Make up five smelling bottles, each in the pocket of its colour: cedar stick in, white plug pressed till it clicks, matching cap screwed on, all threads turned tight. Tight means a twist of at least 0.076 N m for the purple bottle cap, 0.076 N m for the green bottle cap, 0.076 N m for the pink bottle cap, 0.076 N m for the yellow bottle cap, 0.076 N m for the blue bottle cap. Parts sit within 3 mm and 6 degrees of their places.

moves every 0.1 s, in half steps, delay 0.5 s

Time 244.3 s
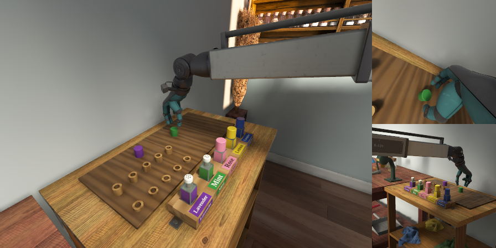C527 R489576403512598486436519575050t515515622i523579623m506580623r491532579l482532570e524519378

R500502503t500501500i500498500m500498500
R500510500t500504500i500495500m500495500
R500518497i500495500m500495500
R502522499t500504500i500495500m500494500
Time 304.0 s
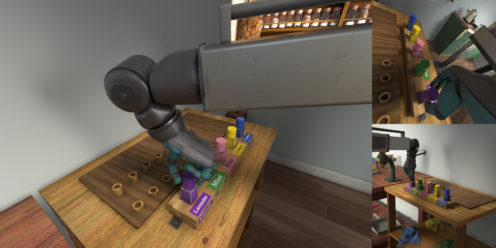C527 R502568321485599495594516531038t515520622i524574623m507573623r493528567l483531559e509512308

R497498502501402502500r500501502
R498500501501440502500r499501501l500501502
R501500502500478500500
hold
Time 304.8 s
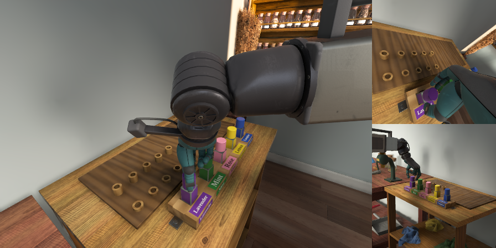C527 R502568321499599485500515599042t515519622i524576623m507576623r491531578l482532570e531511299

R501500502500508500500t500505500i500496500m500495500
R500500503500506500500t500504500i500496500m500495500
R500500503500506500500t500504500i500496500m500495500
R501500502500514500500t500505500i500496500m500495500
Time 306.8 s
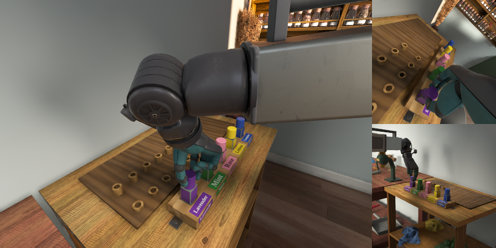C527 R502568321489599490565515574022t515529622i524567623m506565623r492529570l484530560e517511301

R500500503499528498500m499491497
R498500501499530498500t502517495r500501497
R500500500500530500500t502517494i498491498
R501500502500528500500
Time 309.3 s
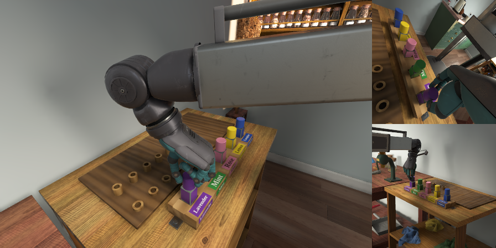C527 R502568321485599501599515498026t511526622i524568623m506566623r492529565l483531557e507512313

R501498504501410502500r500501503l500500507
R500498503501416502500t501500500r500501503l500500505
R500498503500448500500r500501503l500501502
R500500503500480500500r500501503l500501502
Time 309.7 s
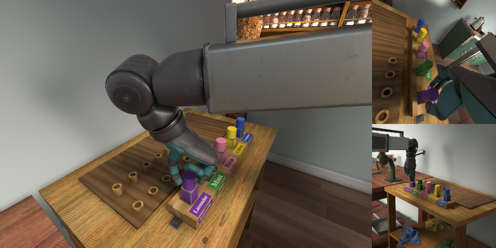C527 R502568321486599494590516541040t513520622i524575623m506576623r492529569l483531560e511512306

Rr500500502l500501502
Rr500500502
R501500502501502502500t500502500i500498500m501498500r500500502l500501504
R500500500500506500500t500505500i500495500m501495500l500501503
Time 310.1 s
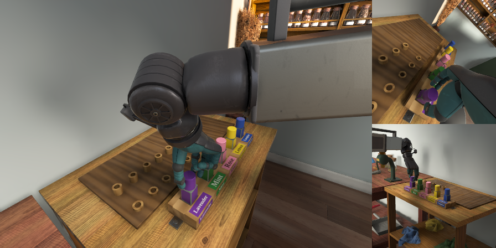C527 R503568321491599487554516583042t514519622i524576623m506576623r492531575l482531566e520511300

R500500500500510500500m500495500
R500502500500510500500t500504500i500495500m500495500
R501502502500508500500t500504500i500495500m500495500
R500500503500506500500t500504500i500495500m500495500
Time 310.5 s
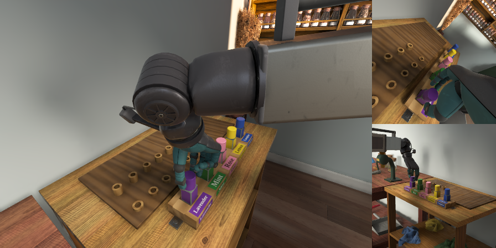C527 R502568321491599488552515584041t515519622i524576623m506576623r492531577l482531569e520511300

R500498503500506500500t500504500i500495500m500495500
R501500502500514500500t500504500i500495500m500495500
R501500502500522500500t500499500i500499500m500494500
R501500502499526498500t501505499i499497500m500498499r500500499
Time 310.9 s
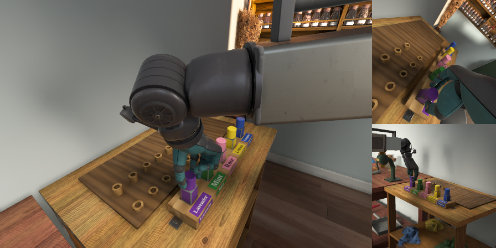C527 R502568321490599488558515580030t515524622i524569623m506569623r492531578l482532570e519512300

R498500501499528498500t502513496i499495499m500496498r500499496l501500497
R498500501500530500500t503521493i498491498m499493496l502499496
R501500502500530500500m499492496r500499496
R501500502498528501500t505519494i498489497m499490496r500499496l502499496
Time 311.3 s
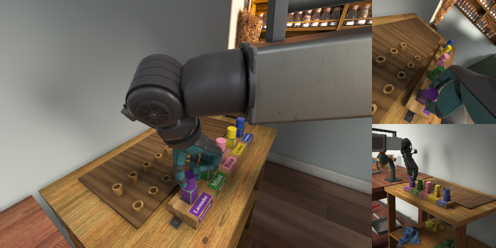C527 R502568321489599489564515575025t514526622i524566623m507565623r492531578l482532570e518512300

R501500502497528500500r500499496l501499496
R501500502499530498500r500499496l501499496
R500500500500528500500t509519494r500499496l501499496
R500500500500522500500i498491498r500499496l501500497
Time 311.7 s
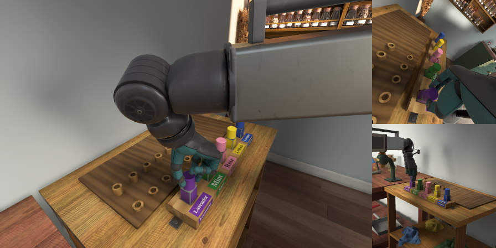C527 R502568321487599492579515560023t513528621i524565623m506565623r492531576l483531567e514512302

R501500502500514500500t512519494r500499496
R500500503500494500500r500499496l500500498
hold
Rt513519494i498490498r500500496l500501499
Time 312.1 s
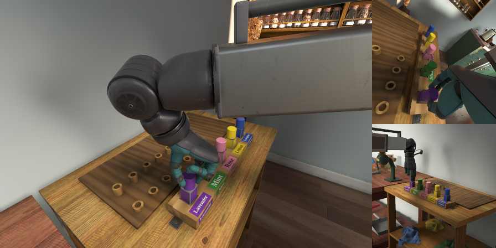C527 R502568321485599495591515539021t509528621i524564623m506564622r492529571l484530562e510512306

hold
hold
R500500503498500501500t507510498i498495499m500495499r500500499
R500500503498498501500t499500500i499500500m500501500r500500501l500499500
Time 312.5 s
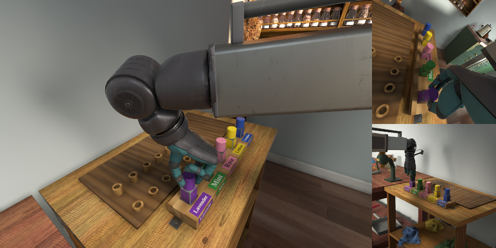C527 R502568321485599495591515539021t510528621i524564623m506564622r492528567l484530558e510512306

Rt500499500i500501500
Ri500501500
Rt501500500i500501500m500501500
Rt501499500i500501500m500501500
Rt502495500i500505500m500506500r500500501l500500501
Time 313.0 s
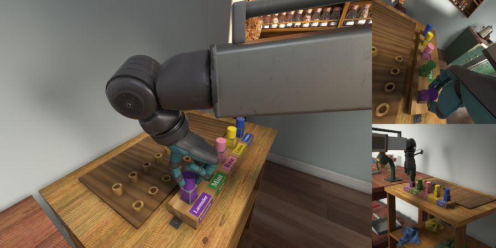C527 R502568321485599495590516540022t510528622i525565623m506564623r492528566l483531558e511512306

Rt504491500i499510499m500509500r499501504l500500504
Rt504497500i499506500m500505500r499501506l500501508
R501482502500498500500t504500500i499501500m500501500l500501506
R501456502500492500500t502499500i500501500m500502500r500501503l499502509
R502432503500486500500t501495500i500505500m500506500r500501503
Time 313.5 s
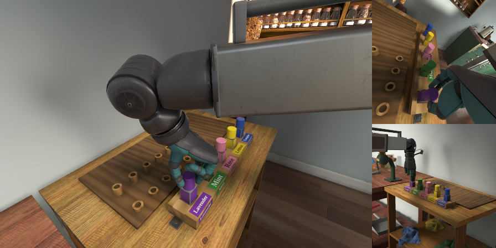C527 R502568321485599495590516540028t510525622i525568623m506567623r492528567l483530558e511512306

R501418504500482500500t501491500i500509500m500509500r500501503
R500422503500482500500t501489500i500511500m500511500r500501503
R498436501500486500500t501490500i500509500m500510500l501501502
R500460503500492500500t500494500i500506500m500506500
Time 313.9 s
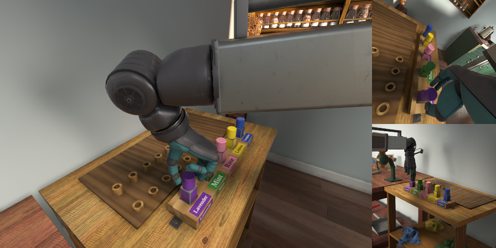C527 R502564321485599494589516542037t514521622i524573623m506573623r492530573l482531565e511508305

hold
hold
hold
hold
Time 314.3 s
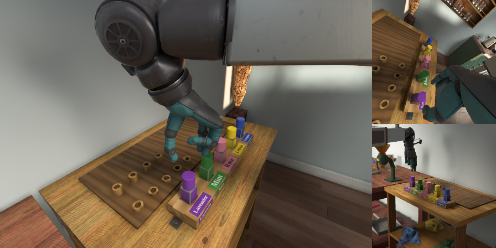C527 R502549321486599493584516552057t515511622i524583623m506583623r492531577l482532570e513497304

hold
hold
hold
hold
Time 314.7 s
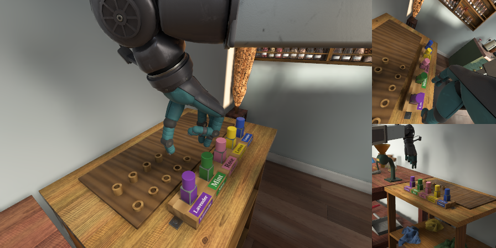C527 R502546321486599493583516554065t515508622i524588623m506587623r492531578l482532570e513493304

hold
hold
hold
hold
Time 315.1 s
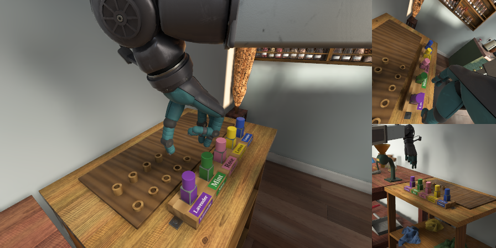C527 R502546321486599493583516554065t515508622i524588623m506587623r492531578l482532570e513493304

hold
hold
hold
hold
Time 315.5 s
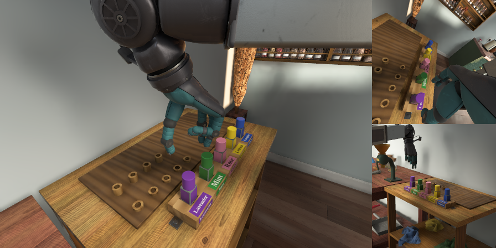C527 R502546321486599493583516554065t515508622i524588623m506587623r492531578l482532570e513493304

done
